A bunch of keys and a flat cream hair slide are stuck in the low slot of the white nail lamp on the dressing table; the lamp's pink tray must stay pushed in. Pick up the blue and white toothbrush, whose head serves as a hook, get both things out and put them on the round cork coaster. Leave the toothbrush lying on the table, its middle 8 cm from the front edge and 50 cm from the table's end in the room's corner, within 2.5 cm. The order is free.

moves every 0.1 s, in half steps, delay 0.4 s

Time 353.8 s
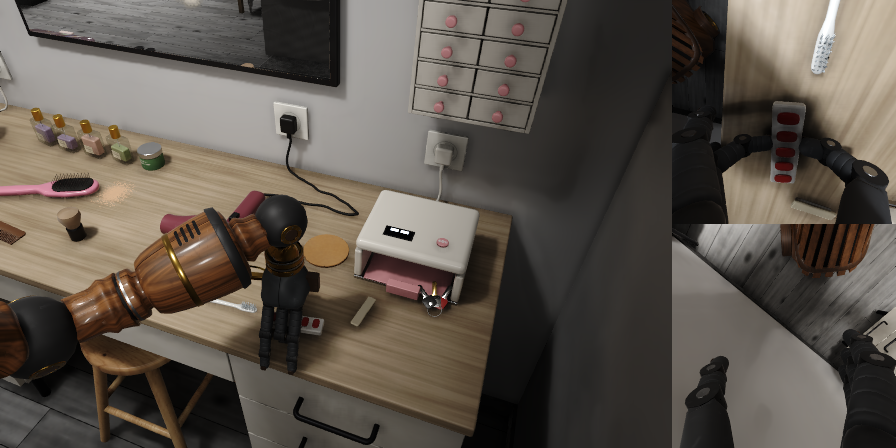C542 R506677206500600500460500592126t500425645i523574647m500574647r477574647e431646173 L477677383500600496520504598025t500524629i523419644m500481630r477418643e404627342

Lt500501500m500501500r500501500
Lt500502500m500499500r500501500
Lt500503500m500497500r500501501
Lt500504500m500496499
L500500500t500508501i500493496m500490500r500496498
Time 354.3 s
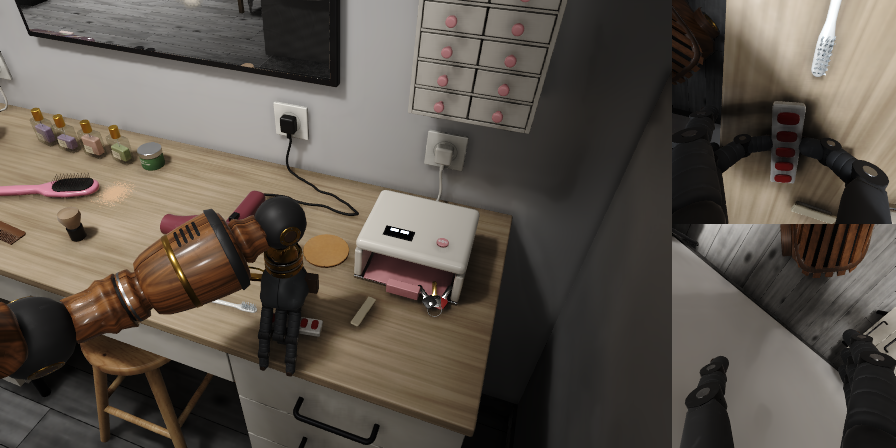C542 R506677206500600500460500592126t500425645i523574647m500574647r477574647e431646173 L477678383500600496520504598026t500524629i523420645m500481630r477416642e404627342

Lt500506500i500486492r500491495
Li500483490r500486491
Lt500501500i500487491r500487491
Li500491493r500494495
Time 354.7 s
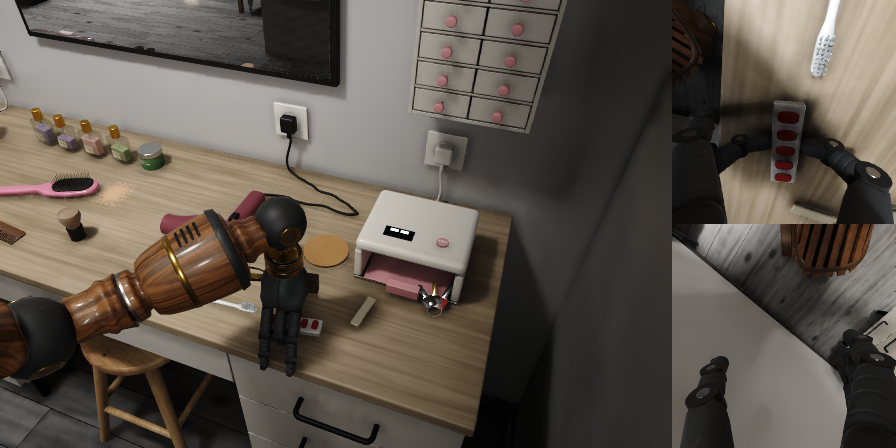C542 R506677206500600500460500592126t500425645i523574647m500574647r477574647e431646173 L477678383500600496520504598032t500528629i523420645m500478630r477415641e404627342

Li500493494r500496496
Li500492493r500497497
Li500496496
Li500498498
